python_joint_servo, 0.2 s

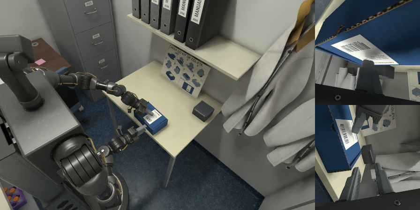R joints 1 9 -65 102 66 -15 -93, 474 -79 133, 99 0 -14, 14 0 99, 27. L joints 46 21 -70 84 -26 -27 58, 605 -3 97, 49 -59 -64, 77 64 0, 0. Torso joints 857. Base. Camera 76 -571 1138, 46 45 -77, 74 -67 5
right.servo_j([0.023, 0.149, -1.129, 1.783, 1.148, -0.256, -1.615])
right.gripper.move(0.027)
left.servo_j([0.795, 0.364, -1.220, 1.460, -0.455, -0.471, 1.014])
left.gripper.move(0.000)
torso.move(0.857)
base.move(0.000, 0.000, 0.000)

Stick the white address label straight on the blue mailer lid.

right.servo_j([0.023, 0.154, -1.127, 1.786, 1.146, -0.257, -1.610])
right.gripper.move(0.059)
left.servo_j([0.778, 0.361, -1.227, 1.446, -0.433, -0.461, 0.993])
